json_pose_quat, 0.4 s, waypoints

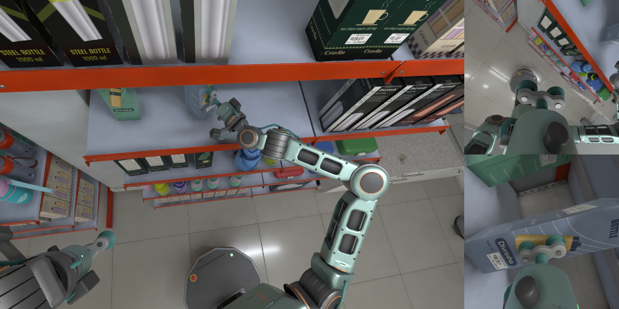R 738 -204 148, 97 24 1, -1 0 100, 0. L 444 176 284, 24 -17 -96, 12 -97 20, 40. Camera 364 7 760, 25 -27 -93, -47 -87 13
{"right": {"position": [0.738, -0.204, 0.148], "rotation": [0.439, 0.434, 0.554, 0.558], "gripper": 0.000}, "left": {"position": [0.444, 0.176, 0.284], "rotation": [0.095, 0.987, 0.071, 0.113], "gripper": 0.040}}

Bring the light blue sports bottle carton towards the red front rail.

{"right": {"position": [0.700, -0.159, 0.148], "rotation": [0.522, 0.515, 0.481, 0.481]}, "left": {"position": [0.443, 0.178, 0.283], "rotation": [0.096, 0.986, 0.071, 0.113]}}
